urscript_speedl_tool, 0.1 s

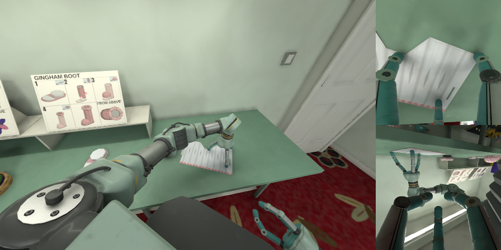R 257 510 148, -63 0 77, -67 -50 -55, 28, tips 0 -22 147, 19 11 147, -19 11 146. L 204 617 465, 0 100 0, 82 0 57, 142, tips 0 83 146, 71 -40 147, -71 -40 147. Base. Head 30 40. Camera 631, 0 64 76, 100 0 0

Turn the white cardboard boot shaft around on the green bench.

speedl(in_tool([0.000, 0.000, 0.000, 0.00, 0.00, 0.00]), a=5) # right
rq_move(204) # right
set_thumb([0.000, 0.000, 0.000]) # right
set_index([0.000, 0.000, 0.000]) # right
set_middle([0.000, 0.000, 0.000]) # right
speedl(in_tool([-0.039, -0.004, -0.009, 0.00, 0.01, -0.74]), a=5) # left
rq_move(0) # left
set_thumb([0.000, 0.000, 0.000]) # left
set_index([0.000, 0.000, 0.000]) # left
set_middle([0.000, 0.000, 0.000]) # left
set_base([0.000, 0.000, 0.00])
set_head([0.00, 0.00])
